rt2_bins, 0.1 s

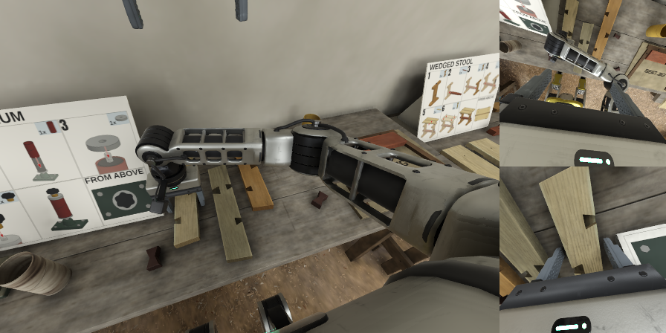R 420 57 798, 0 0 -100, 7 100 0, 75. L 401 -46 1203, 0 0 -100, 0 -100 0, 110. Base. Head -18 48. Camera 115 -24 1243, 64 -21 -74, -31 -95 0

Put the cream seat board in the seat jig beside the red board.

0 128 128 128 128 128 128 174 128 128 128 128 128 128 0 128 128 128 128 128
